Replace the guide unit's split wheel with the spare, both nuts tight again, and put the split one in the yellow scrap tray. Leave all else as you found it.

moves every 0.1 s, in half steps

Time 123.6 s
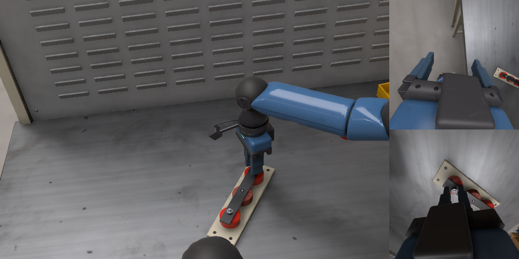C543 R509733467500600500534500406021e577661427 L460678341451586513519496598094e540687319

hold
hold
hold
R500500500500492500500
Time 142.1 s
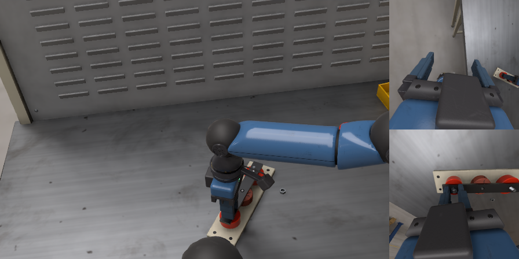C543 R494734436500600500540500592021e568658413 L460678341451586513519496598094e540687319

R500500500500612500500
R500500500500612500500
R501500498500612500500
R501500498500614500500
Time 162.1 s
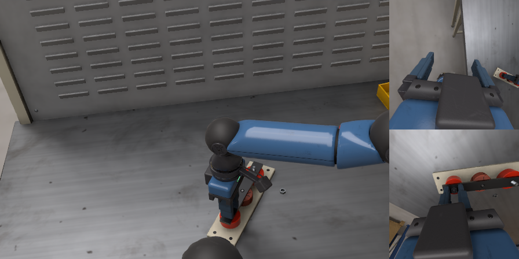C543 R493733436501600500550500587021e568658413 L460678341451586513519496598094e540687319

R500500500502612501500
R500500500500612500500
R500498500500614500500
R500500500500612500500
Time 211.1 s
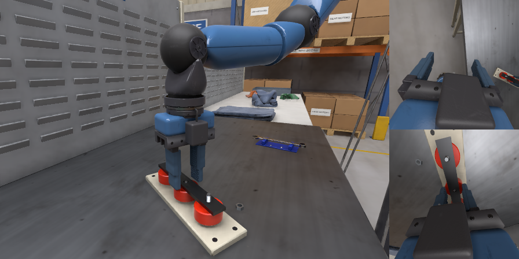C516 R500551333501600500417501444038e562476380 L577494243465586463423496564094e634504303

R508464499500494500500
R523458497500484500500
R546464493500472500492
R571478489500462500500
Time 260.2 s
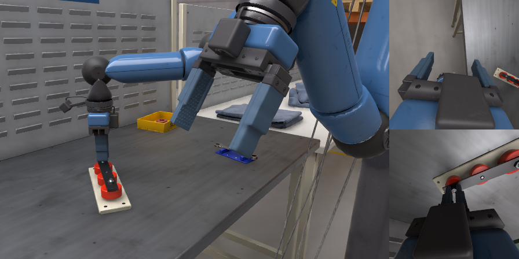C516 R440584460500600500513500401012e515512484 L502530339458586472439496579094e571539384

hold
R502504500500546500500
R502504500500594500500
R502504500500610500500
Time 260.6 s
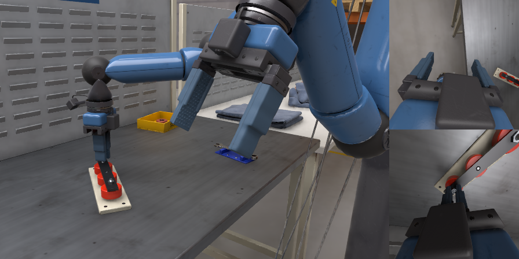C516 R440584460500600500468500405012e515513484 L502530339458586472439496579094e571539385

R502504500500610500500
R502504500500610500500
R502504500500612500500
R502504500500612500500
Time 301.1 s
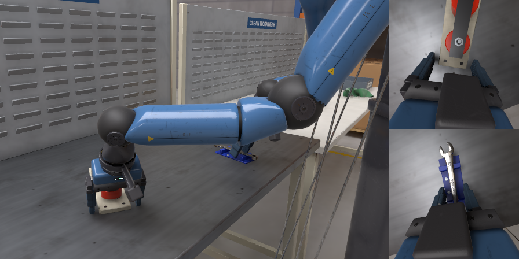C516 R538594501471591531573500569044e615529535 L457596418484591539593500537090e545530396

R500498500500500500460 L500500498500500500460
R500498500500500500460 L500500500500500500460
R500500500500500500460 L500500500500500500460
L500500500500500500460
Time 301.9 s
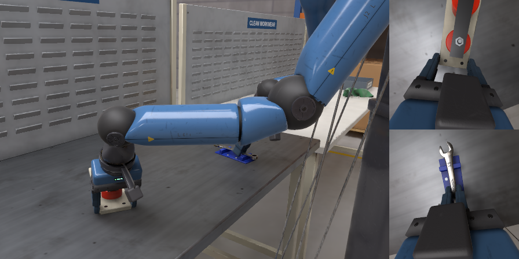C516 R538594501471591531573500569012e615529534 L457596418484591539593500537070e545530396

hold
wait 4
R500482498
R500464498
R492444499500490500500
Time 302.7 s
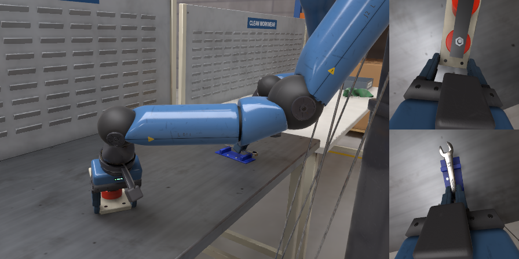C516 R538590501471591531573500569012e615529535 L457596418484591539593500537070e545530396

R478432497500476500500
R452442495500462500500
R427462491500452500500
R411480486500444500500
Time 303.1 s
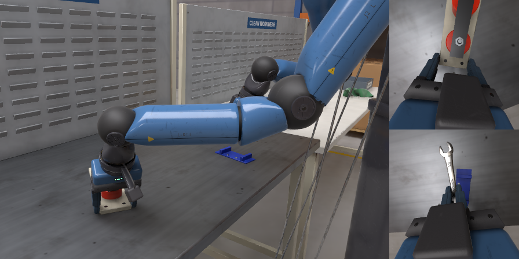C516 R528578500464591521551500586012e618530525 L457596418484591539593500537070e545530396

R405494486502438500500
R401498487502434502500
R401498487500430502500
R403498489500428500500
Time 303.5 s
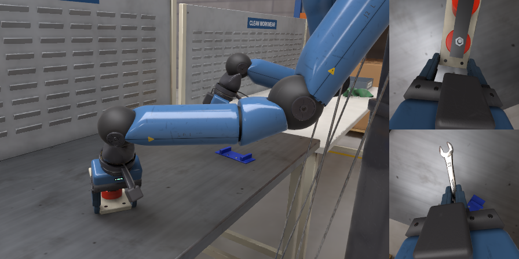C516 R506577496458591501504500600012e608537509 L457596418484591539593500537070e545530396

R403500487500426500500
R403500487500426502500
R403498487500426502500
R403498487500426500500
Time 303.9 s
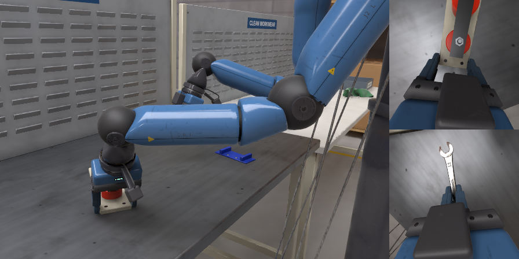C516 R484578493464591478449500586012e583542504 L457596418484591539593500537070e545530396

R403498487500426500500
R403498489500430500500
R405498488500432502500
R405498488500434502500
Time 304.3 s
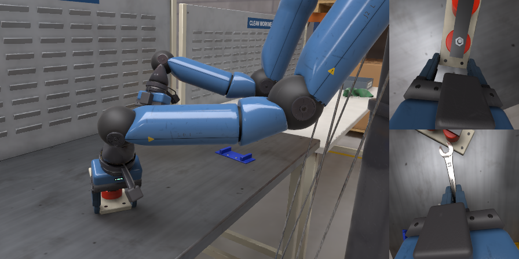C516 R462578490481591462411501546012e551538506 L457596418484591539593500537070e545530396

R405500488502438502500
R413502488502448500500
R425504489500458500500
R445508494500468502500
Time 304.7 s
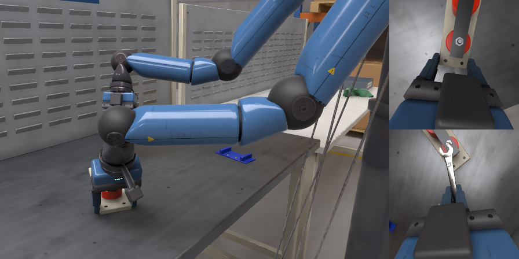C516 R442578488498591458400501506012e523522508 L457596418484591539593500537070e545530396

R466514496500480502500
R482514497500490502500
hold
hold
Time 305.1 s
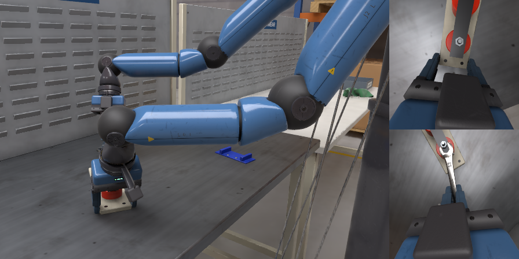C516 R437581487502590457400500496012e515515508 L457596418484591539593500537070e545530396

R502508500
R504518498500498500500
R502522498
R502520498
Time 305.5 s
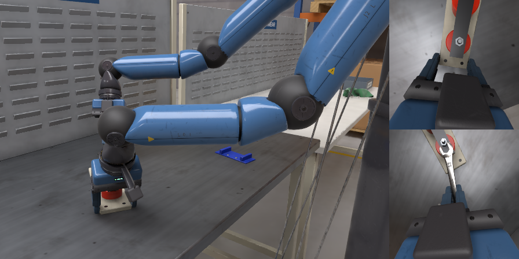C516 R438584487502591458400500495012e515515507 L457596418484591539593500537070e545530396

R502514498
R502508496
R501504492
R501500492
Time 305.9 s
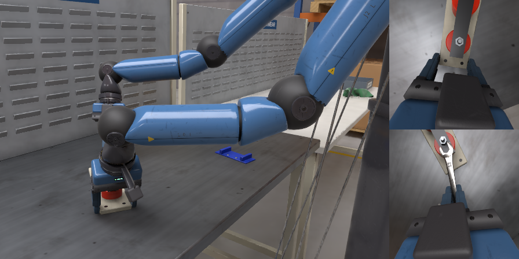C516 R438586486502591458400500495012e514515507 L457596418484591539593500537070e545530396

R501500492
R501500490
R503500488
R501500490
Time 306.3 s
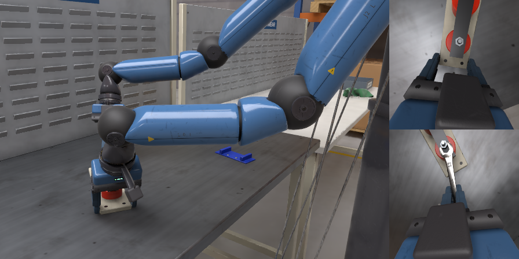C516 R438587484502591458400500495012e515515506 L457596418484591539593500537070e545530396

hold
hold
hold
R504498498500504500500
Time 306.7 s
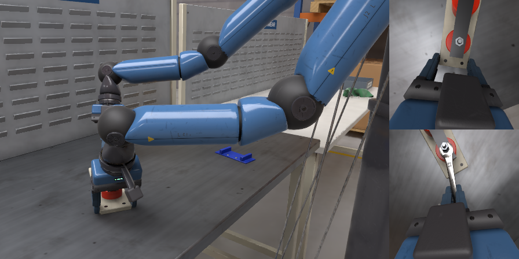C516 R438587483502591458400500495012e515515506 L457596418484591539593500537070e545530396

R508498495500508500500
R510500493500512500500
R514500493500514500500
R520500493500524500500
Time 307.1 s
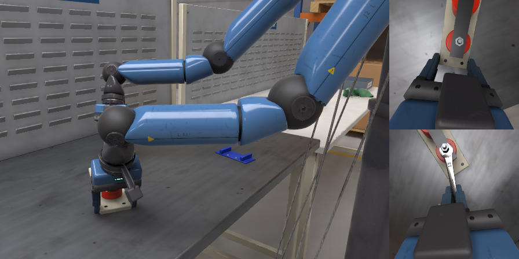C516 R440586483498591458400500503012e520520505 L457596418484591539593500537070e545530396

R528500492498534500500
R531502490498538500500
R531502488500538498500
R529502486500536498500
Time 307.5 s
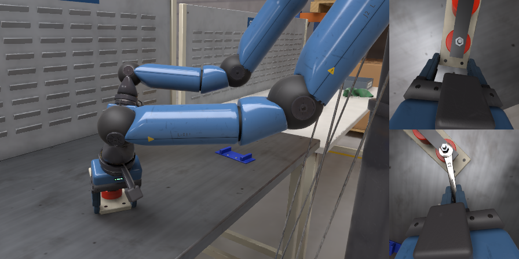C516 R446586482487591460405500530012e534530504 L457596418484591539593500537070e545530396

R529502484498536498500
R529502480498538498500
R527502478500538498500
R526500476500538500500
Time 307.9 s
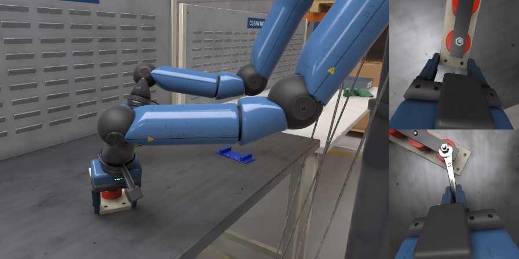C516 R452586480476591466417500556012e546536503 L457596418484591539593500537070e545530396

R524502474498538500500
R522502472498538498500
R522500472498538498500
R520500471498540498500
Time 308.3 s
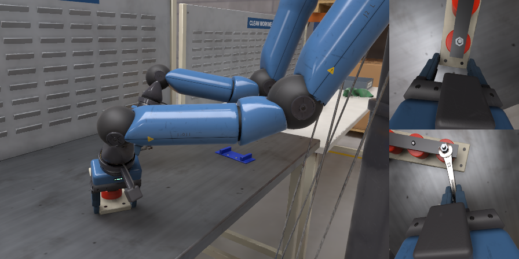C516 R457586475468591474436499577013e555539501 L457596418485591539593500536070e545530396

R518500469496540500500
R516500467496538500500
R514500465498538500500
R512500463498540500500
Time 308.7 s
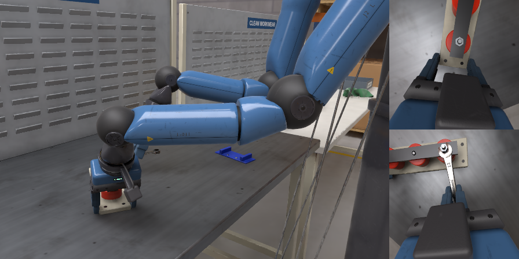C516 R461586470461591485460498592013e561540499 L457596418485591539593500536070e544530396

R510500463496540500500
R505500462496540500500
R504500464496538500500
R500500474496524500500
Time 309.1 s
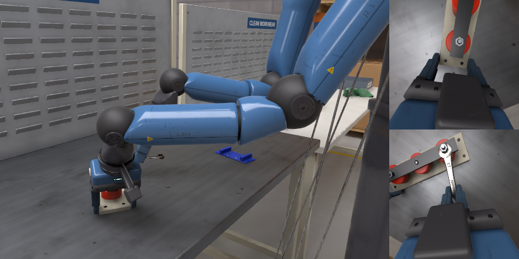C516 R463586464458591496487498599013e561540496 L457596418485591539593500536070e544530396

hold
hold
hold
R496500496496494502500
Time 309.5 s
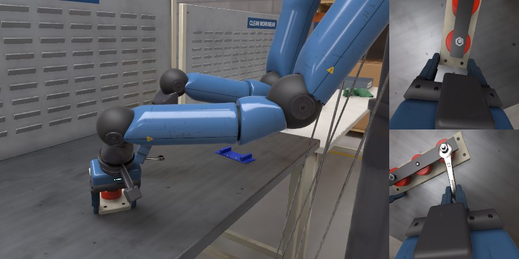C516 R463586463459591496489499599013e561540496 L456596418485591539593500536070e544530396

R496500502496486502500
R498500504498490500500
R502500502
R508498503
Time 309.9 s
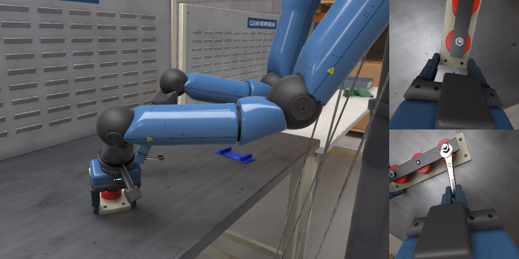C516 R463587464459591493484500599012e562540497 L456596418485591539593500536070e545530396

R512498505
R510498503
hold
hold
hold
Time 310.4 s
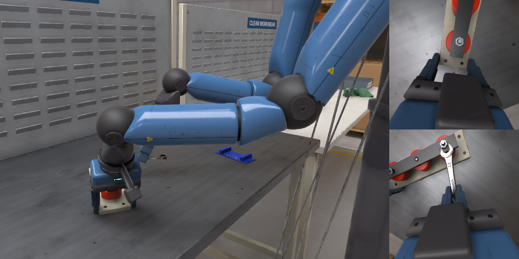C516 R465586465459591493484500599012e563540498 L456596418485591539593500536070e545530396

R510498505
R519494509
R514480503
R506468496500496500500
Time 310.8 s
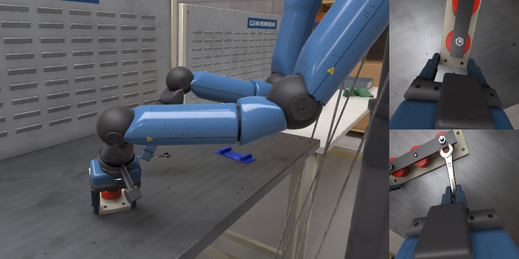C516 R467585466459591492483501599012e566541499 L457596418485591539593500536070e545530396

R504462476500476500500
R509464453500454500500
R514480435500436500500
R513498429500428500500
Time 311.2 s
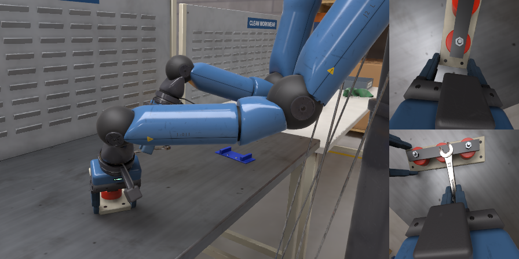C516 R469578456463591480452500588012e563540497 L457596418485591539593500536070e545530396

R510510445500444500500
R508516469498468500500
R503510488
R502502498500498500500
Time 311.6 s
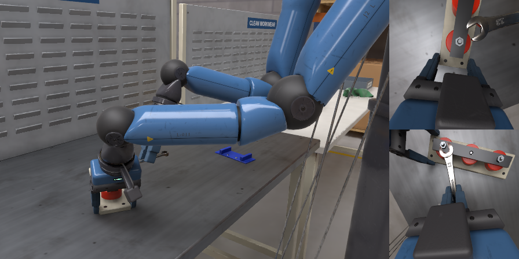C516 R471581448471591470430501571012e561540496 L457596418485591539593500536070e545530396

hold
hold
R502508500500498500500
R504518500500496502500
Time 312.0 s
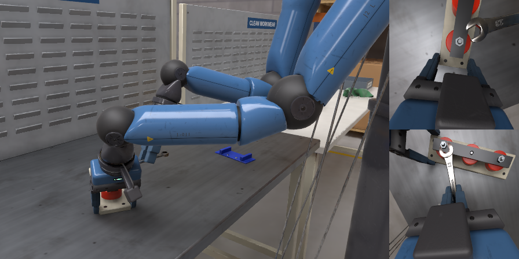C516 R471581447471591470429500570012e561540496 L457596418485591539593500536070e545530396

R504522500
R500520500498498500500
R498514498
R498506496500500500500
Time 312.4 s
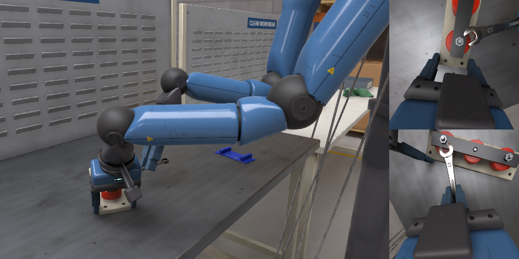C516 R471586447471591469428501569012e561540496 L457596418485591539593500536070e545530396

R498500494
R496500494
R494500494
R494500494
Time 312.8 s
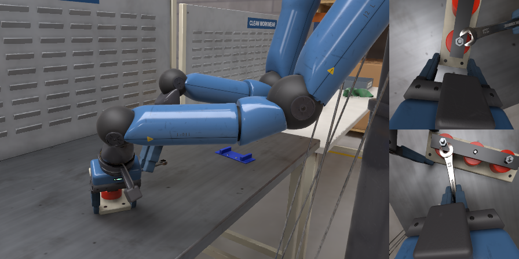C516 R470586446471591470428500570012e560539496 L457596418485591539593500536070e545530396

R495500492
R495500492
hold
hold
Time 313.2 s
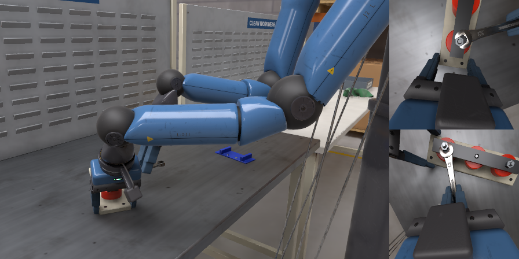C516 R469587444471591470428500569012e559539495 L457596418485591539593500536070e545530396

hold
hold
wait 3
R502498498500504500500
R504498494500508500500
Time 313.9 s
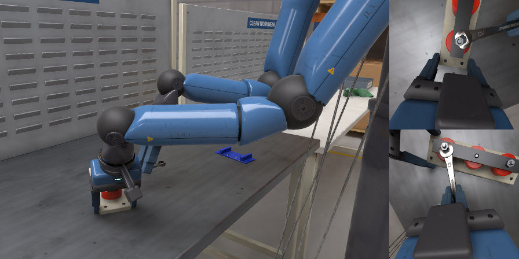C516 R469586444471591470429500571012e559539495 L457596418485591539593500536070e545530396

R503500490500510500500
R505500488500514500500
R509498483500522500500
R513498479498528500500
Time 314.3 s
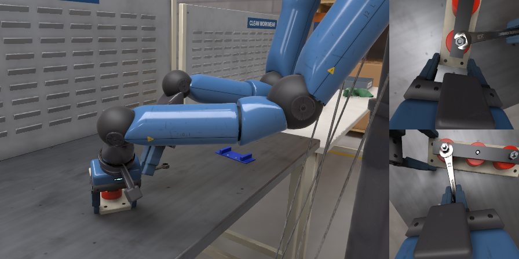C516 R471586441467591475440500580012e560539494 L457596418485591539593500536070e545530396

R512500475498532500500
R512500475498534500500
R510498473498532500500
R508498473498532500500
